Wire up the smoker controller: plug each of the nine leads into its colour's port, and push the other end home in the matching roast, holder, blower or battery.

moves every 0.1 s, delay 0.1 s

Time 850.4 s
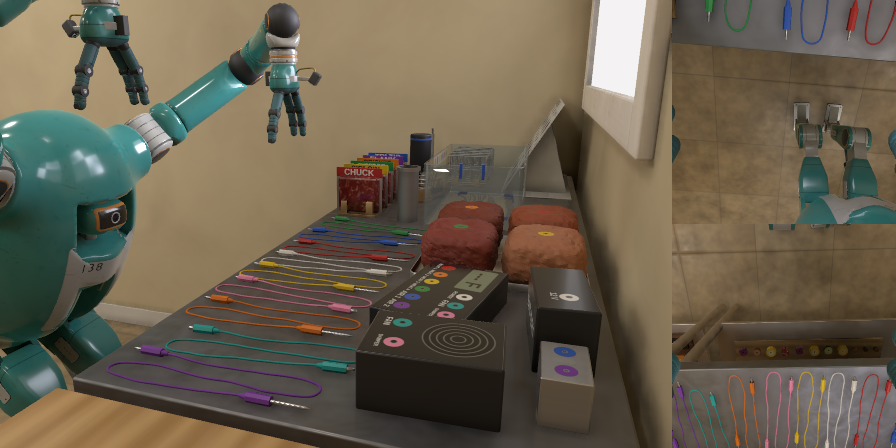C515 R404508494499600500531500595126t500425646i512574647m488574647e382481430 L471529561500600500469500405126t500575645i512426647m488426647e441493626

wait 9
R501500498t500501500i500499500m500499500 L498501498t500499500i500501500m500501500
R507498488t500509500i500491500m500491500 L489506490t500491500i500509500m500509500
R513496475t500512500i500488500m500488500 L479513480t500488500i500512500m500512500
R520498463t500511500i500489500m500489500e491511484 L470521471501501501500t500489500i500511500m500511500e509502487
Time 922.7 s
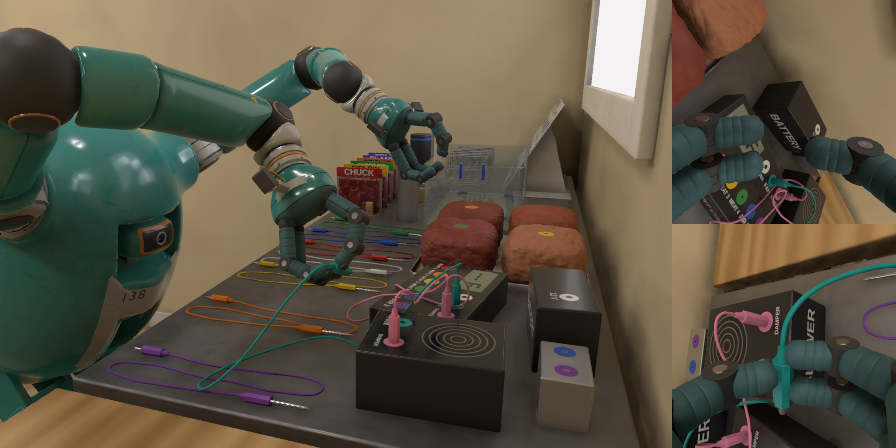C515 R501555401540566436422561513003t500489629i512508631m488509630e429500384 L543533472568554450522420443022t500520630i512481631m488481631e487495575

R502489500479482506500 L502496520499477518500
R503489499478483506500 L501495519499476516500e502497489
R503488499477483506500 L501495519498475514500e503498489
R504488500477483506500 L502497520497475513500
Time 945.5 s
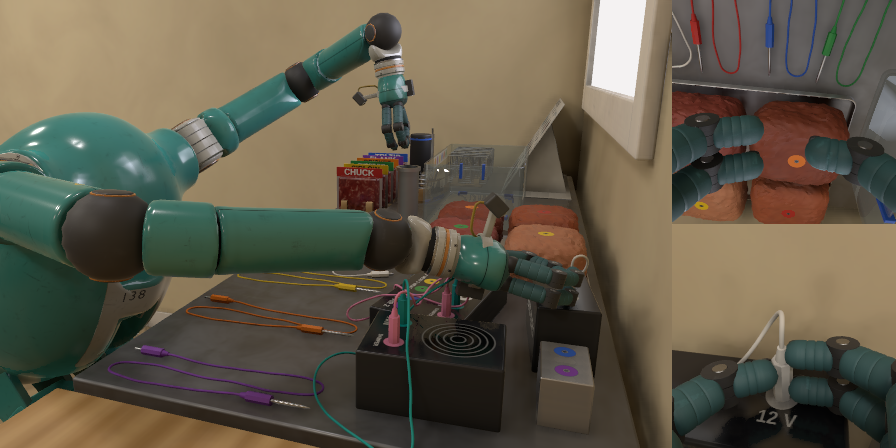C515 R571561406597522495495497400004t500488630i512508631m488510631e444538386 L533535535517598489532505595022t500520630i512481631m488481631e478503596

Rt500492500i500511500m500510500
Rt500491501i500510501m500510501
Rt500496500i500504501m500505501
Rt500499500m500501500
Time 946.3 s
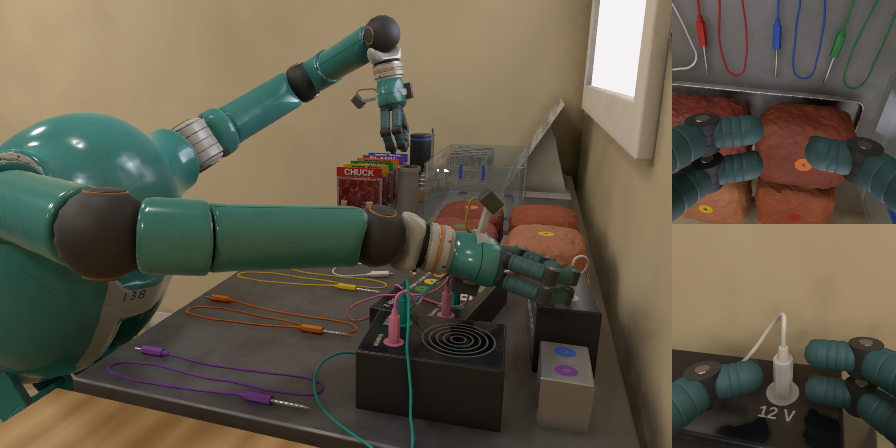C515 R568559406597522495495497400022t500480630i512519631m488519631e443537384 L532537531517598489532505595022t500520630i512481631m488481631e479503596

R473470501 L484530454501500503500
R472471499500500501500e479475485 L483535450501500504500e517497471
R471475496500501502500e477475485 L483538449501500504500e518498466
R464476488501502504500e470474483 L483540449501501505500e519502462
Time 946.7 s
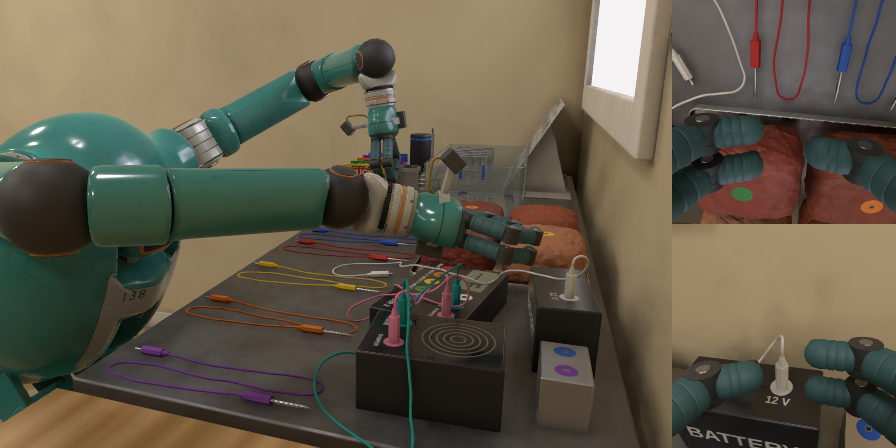C515 R557547406597523494495497400022t500480630i512519631m488519631e434528377 L525551510513599491531505595022t500520630i512481631m488481631e486502585

R456476480502504508500e462471482 L484541450501501505500e519506459
R452475474503506511500e459469485 L485540455501500504500
R451475472503507513500e458471488 L487539462501500503500
R451475472504508514500e461475492 L491537475500500502500
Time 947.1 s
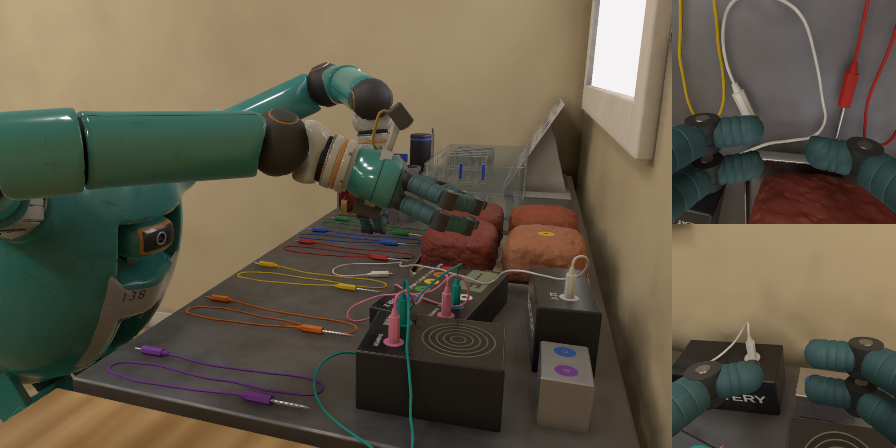C515 R540537398594533489489499401022t500480630i512519631m488519631e418516370 L519567491507600493532505595022t500520630i512481631m488481631e494504567

R452475472504509515500 L495531486
R452477471504509515500 L498518495
R452477470504508514500 L500505499
R454478470503507512500
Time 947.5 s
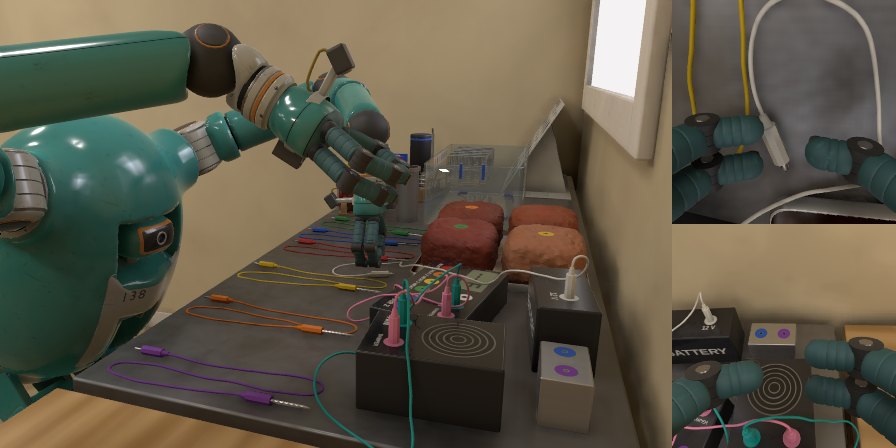C515 R515526383581555479474501403022t500480630i512519631m488519631e402508366 L516580483505600493531505595022t500520630i512481631m488481631e498509560

R457481472502506510500
R464486476502504507500
R473491481501503505500
R485496489
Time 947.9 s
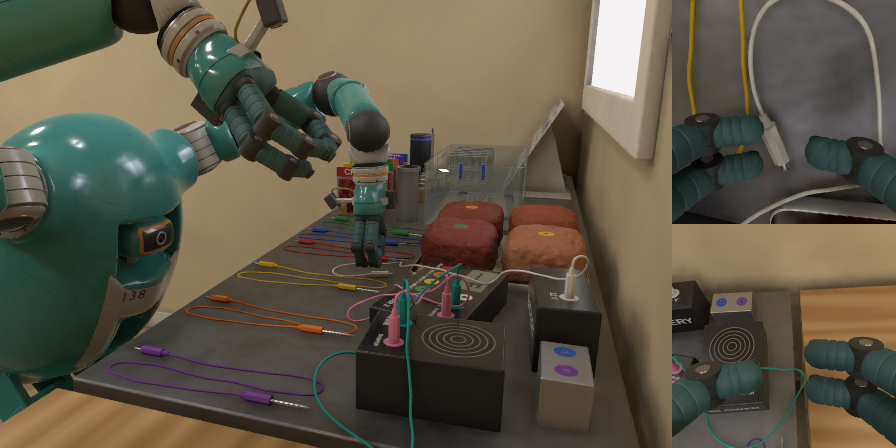C515 R499519372572565475467501405022t500480630i512519631m488519631e390507364 L516580483505600493531505595022t500520630i512481631m488481631e498509560

hold
hold
hold
hold
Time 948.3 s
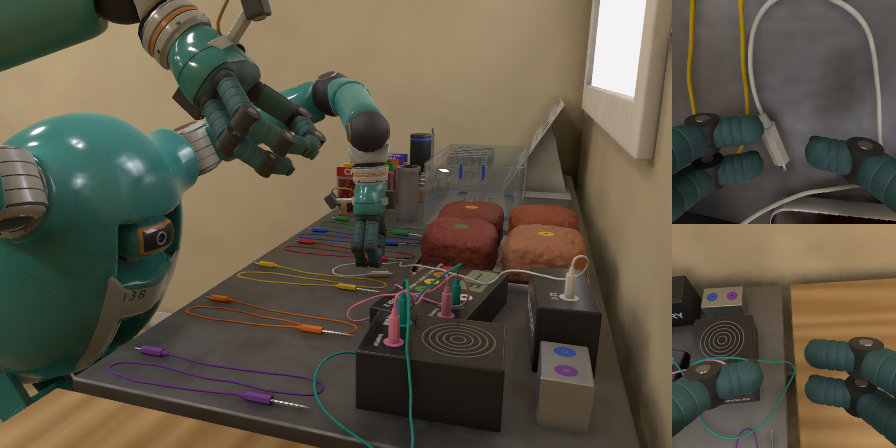C515 R495518369570566474466500406022t500480630i512519631m488519631e387507364 L516580483505600493531505595022t500520630i512481631m488481631e498509560

hold
L502501498500493500500
L504502495500486500500
L504502494500484500500
L504502494500484500500
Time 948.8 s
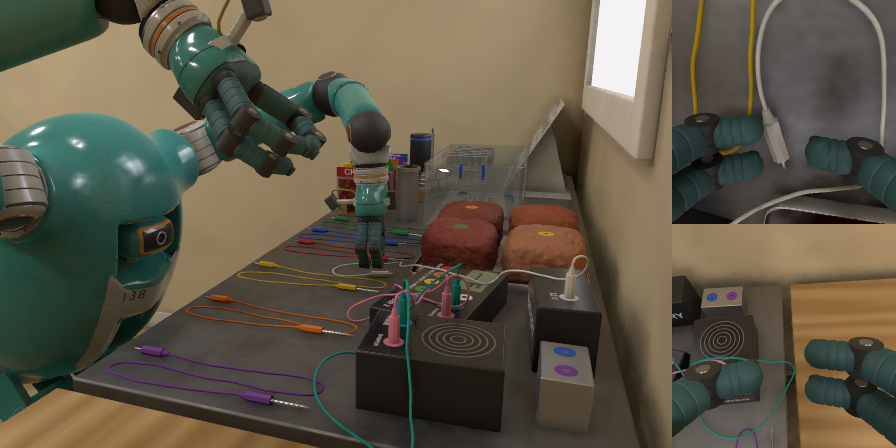C515 R495518370570566474466500406022t500480630i512519631m488519631e387507364 L517580482506600493521505598022t500520630i512481631m488481631e498509559

L504502495500484500500
L504502495500485500500
L502501497500491500500
L501500499500497500500
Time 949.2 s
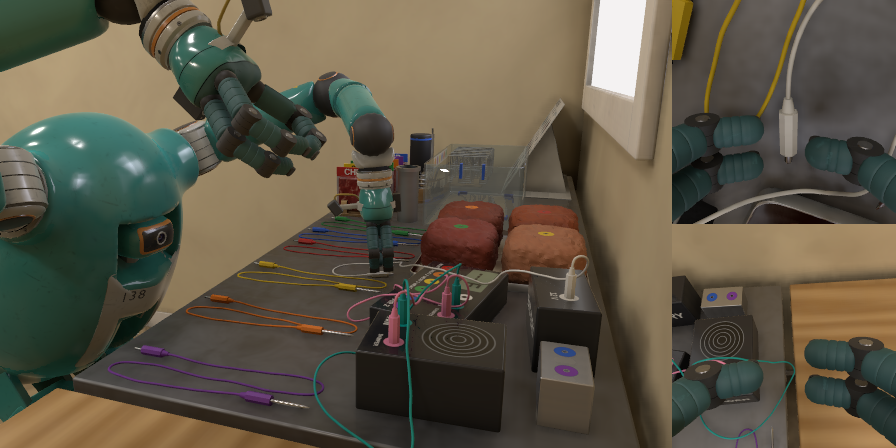C515 R495518369570566474466500406022t500480630i512519631m488519631e387507364 L519581480507600495500505600022t500520630i512481631m488481631e498509555

L500500500e499497499
hold
hold
R500500500
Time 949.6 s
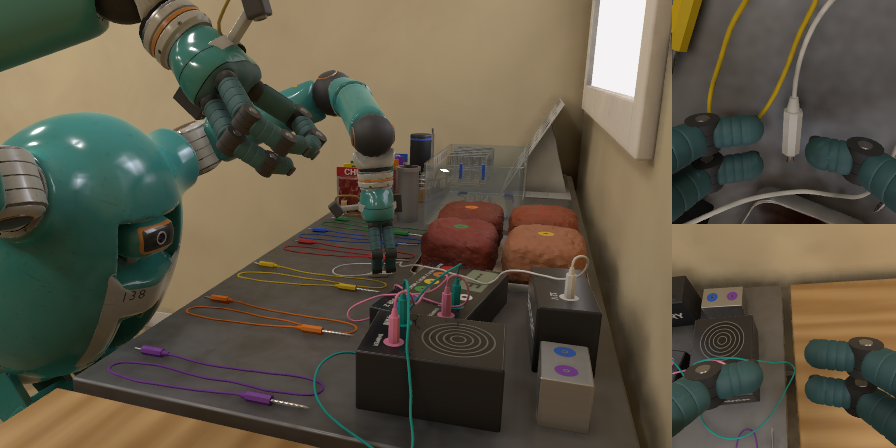C515 R495518370570566474466500406022t500480630i512519631m488519631e387507364 L519581480507600495495505600022t500520630i512481631m488481631e498508555

L500502501
L500505502500499500500
L500506502
L499505502
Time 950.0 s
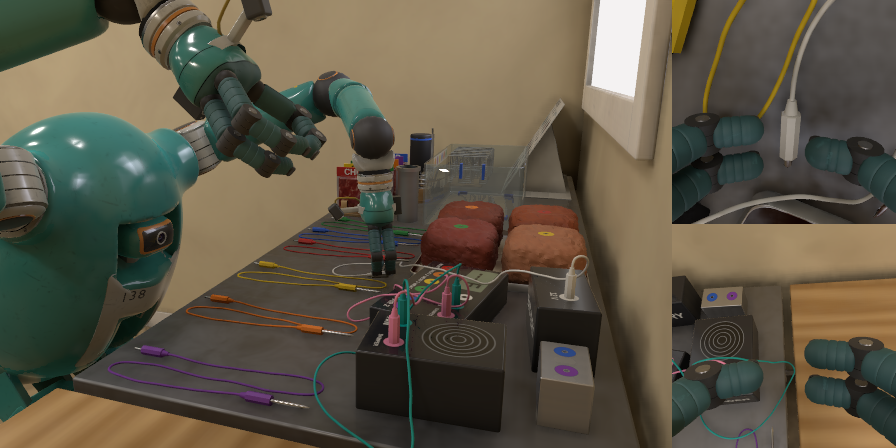C515 R495518370570566474466500406022t500480630i512519631m488519631e387507364 L519582480507600495494505600022t500520630i512481631m488481631e498509555

L499505501500499500500
L500505501
L500505500
L500505500
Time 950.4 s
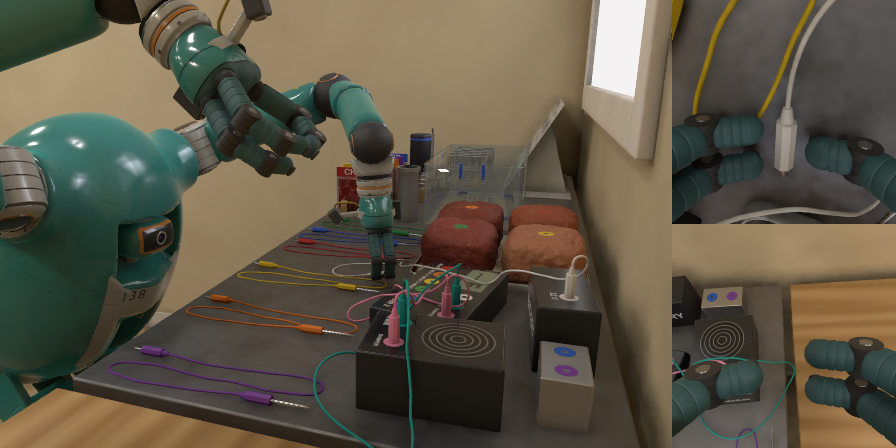C515 R495518370570566474466500406022t500480630i512519631m488519631e387507364 L519584481507600495493505600022t500520630i512481631m488481631e499510555

L500505500
L500500500
Li500499501
hold
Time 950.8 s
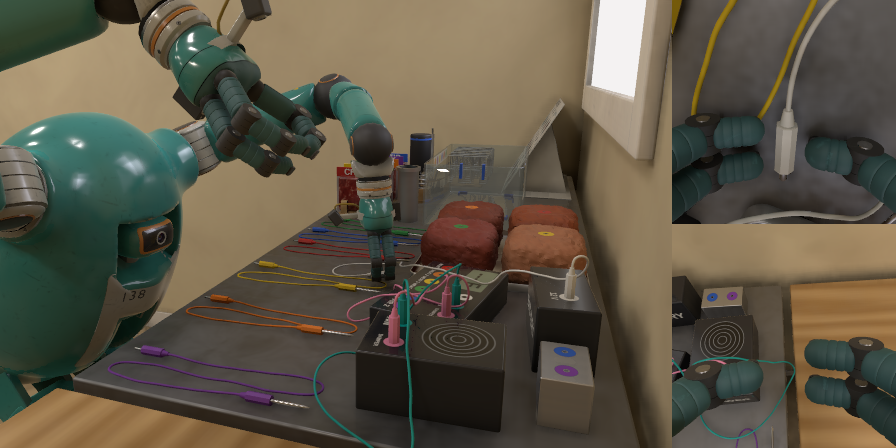C515 R495518370570566474466500406022t500480630i512519631m488519631e387507364 L519585480507600495493505600022t500520629i512481630m488481631e499510555

Li500499501
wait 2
L497500500t500495500i500504501m500505500
L495501501500501500500
L496501500i500505501m500505500
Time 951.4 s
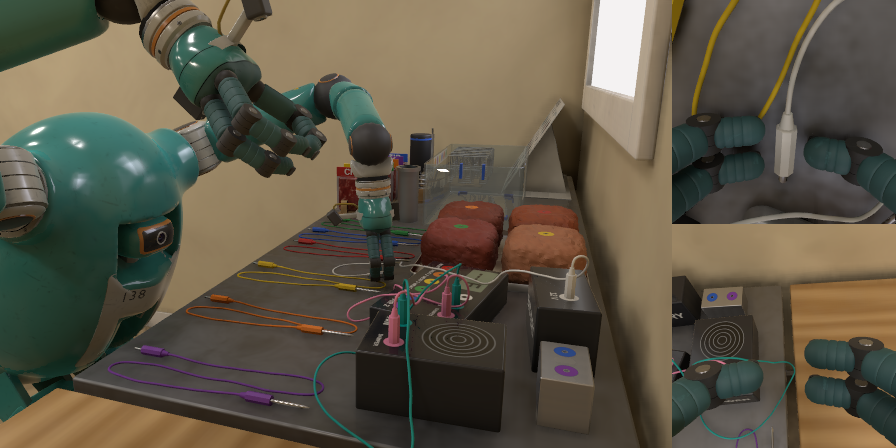C515 R495518370570566474466500406022t500480630i512519631m488519631e387507364 L518585480507600495493506600019t500518630i512483630m488483631e499510555

Lt500496500i500505500m500505500
Li500505500m500505500
L500501501t500497500i500505500m500505500
Lt500499500i500504501m500503500
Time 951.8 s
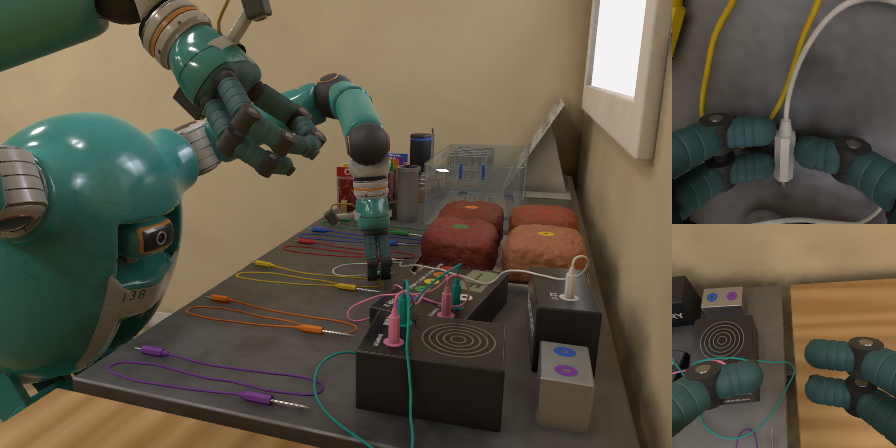C515 R495518369570566474466500406022t500480630i512519631m488519631e387507364 L517585480507600495494506600009t500514630i512488630m488488631e499510555

Lt500500499i500500501m500501499
Lt500492495i500506497m500507496
Lt500484489i500512493m500514492
Lt500480485i500516490m500517489
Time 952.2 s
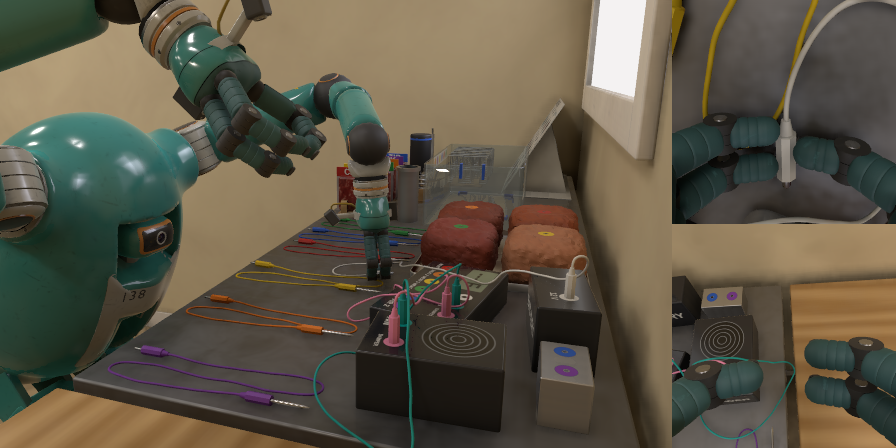C515 R495518370570566474466500406022t500480630i512519631m488519631e387507364 L517585481507600495494506600006t500513629i512490630m488490630e499510555

Lt500481486i500516490
Lm500517490
hold
hold
